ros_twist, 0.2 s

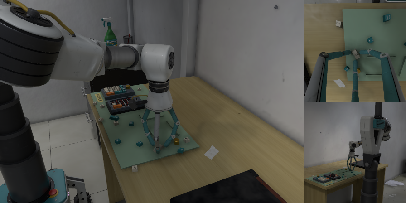R 475 -365 23, 0 0 -100, 51 86 0, 34, tips 0 -23 199, 20 12 199, -20 12 199. Base. Camera 222 -960 528, 32 82 -47, 93 -37 -2

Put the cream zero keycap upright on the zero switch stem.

twist: {linear: {x: 0.002, y: -0.004, z: -0.010}, angular: {x: 0.00, y: 0.00, z: 0.00}}
gripper: {position: 0.029}
thumb: {thumb_x: 0.000, thumb_y: 0.014, thumb_z: 0.000}
index: {index_x: -0.012, index_y: -0.006, index_z: 0.000}
middle: {middle_x: 0.012, middle_y: -0.008, middle_z: 0.000}
cmd_vel: {linear: {x: 0.000, y: 0.000}, angular: {z: 0.00}}
